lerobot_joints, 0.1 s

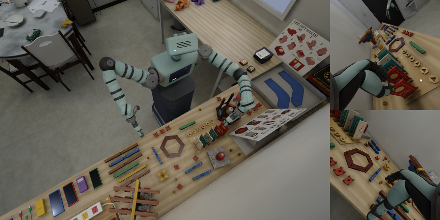R joints 48 147 -74 137 -62 12 171, 315 -460 954, 0 0 -100, 100 0 0, 81, tips 13 -10 103, 18 89 104, 3 90 105. L joints 81 43 -45 76 124 -92 -9, 587 81 971, -1 0 -100, -16 99 0, 20, tips 13 -23 104, 17 -56 105, 4 -56 105. Torso joints 194. Base. Camera 765 -464 2052, -40 19 -90, 51 86 -4
{"right_j1.pos": 48.0, "right_j2.pos": 146.9, "right_j3.pos": -73.7, "right_j4.pos": 136.6, "right_j5.pos": -62.4, "right_j6.pos": 12.4, "right_j7.pos": 171.2, "right_grip.pos": 100, "right_thumb_x.pos": 12.6, "right_thumb_y.pos": -10.3, "right_thumb_z.pos": 103.3, "right_index_x.pos": 17.8, "right_index_y.pos": 89.0, "right_index_z.pos": 104.3, "right_middle_x.pos": 3.4, "right_middle_y.pos": 89.6, "right_middle_z.pos": 105.3, "left_j1.pos": 80.8, "left_j2.pos": 43.2, "left_j3.pos": -45.4, "left_j4.pos": 75.9, "left_j5.pos": 124.1, "left_j6.pos": -91.8, "left_j7.pos": -8.6, "left_grip.pos": 25, "left_thumb_x.pos": 12.9, "left_thumb_y.pos": -23.0, "left_thumb_z.pos": 104.2, "left_index_x.pos": 17.3, "left_index_y.pos": -55.5, "left_index_z.pos": 105.1, "left_middle_x.pos": 3.8, "left_middle_y.pos": -55.8, "left_middle_z.pos": 105.1, "t1.pos": 194.3, "forward.pos": 0.0, "left.pos": 0.0, "turn_left.pos": 0.0}

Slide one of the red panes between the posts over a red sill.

{"right_j1.pos": 48.1, "right_j2.pos": 146.9, "right_j3.pos": -73.8, "right_j4.pos": 136.7, "right_j5.pos": -62.4, "right_j6.pos": 12.4, "right_j7.pos": 171.2, "right_grip.pos": 100, "right_thumb_x.pos": 12.6, "right_thumb_y.pos": -10.3, "right_thumb_z.pos": 103.3, "right_index_x.pos": 17.8, "right_index_y.pos": 89.0, "right_index_z.pos": 104.3, "right_middle_x.pos": 3.4, "right_middle_y.pos": 89.6, "right_middle_z.pos": 105.3, "left_j1.pos": 81.5, "left_j2.pos": 40.0, "left_j3.pos": -44.9, "left_j4.pos": 70.1, "left_j5.pos": 127.8, "left_j6.pos": -96.1, "left_j7.pos": -16.8, "left_grip.pos": 25, "left_thumb_x.pos": 13.0, "left_thumb_y.pos": -22.6, "left_thumb_z.pos": 104.2, "left_index_x.pos": 17.3, "left_index_y.pos": -55.7, "left_index_z.pos": 105.1, "left_middle_x.pos": 3.8, "left_middle_y.pos": -55.8, "left_middle_z.pos": 104.4, "t1.pos": 194.3, "forward.pos": -0.1, "left.pos": 0.1, "turn_left.pos": 0.0}
